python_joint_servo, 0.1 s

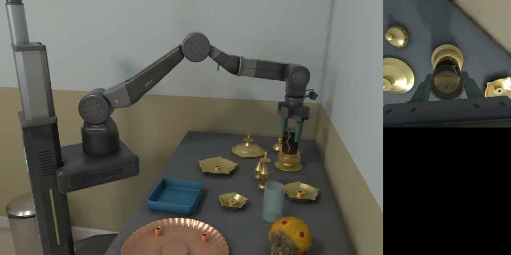R joints 31 66 31 0 83 -31, 651 -427 126, 0 0 -100, 0 -100 0, 56. Torso joints 422. Base. Camera -253 -1252 561, 48 82 -33, 86 -50 0
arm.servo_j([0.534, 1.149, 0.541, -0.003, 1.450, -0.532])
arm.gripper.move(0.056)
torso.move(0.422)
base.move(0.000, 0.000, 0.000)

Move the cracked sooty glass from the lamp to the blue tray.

arm.servo_j([0.534, 1.133, 0.523, -0.001, 1.486, -0.533])
arm.gripper.move(0.048)
